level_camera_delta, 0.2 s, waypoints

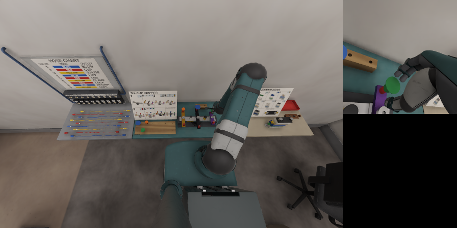R 374 883 509, 0 100 1, 44 -1 90, 46, tips 15 16 125, 24 78 126, 7 77 125. Head 0 62. Camera 1037, 0 88 47, 100 0 0

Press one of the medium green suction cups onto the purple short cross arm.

R495507489498499500501t500500500i500500500m500500500
